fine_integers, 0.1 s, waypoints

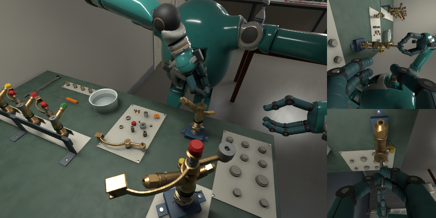R 446 132 216, -1 55 -84, -100 -1 1, 0, tips 0 -9 145, 12 5 146, -12 8 147. L 450 332 200, -4 -94 -34, -10 -34 94, 30, tips 0 24 145, 12 -23 146, -12 -23 146. Base. Camera 881 174 537, -67 -27 -69, -39 92 2
44627,13180,21621,-18997,18893,5718,0,0,-851,14491,1152,468,14600,-1151,793,14694,45029,33182,19976,19171,-1203,283,3018,0,2436,14550,1152,-2279,14641,-1151,-2305,14627,0,0,0

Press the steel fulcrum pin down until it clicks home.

44619,13218,21773,-19006,18899,5686,11161,0,-7222,14694,1152,6620,14982,-1151,7291,14739,44999,33188,19963,19172,-1203,284,3044,0,2412,14545,1151,-2294,14637,-1151,-2293,14633,59,-50,-1
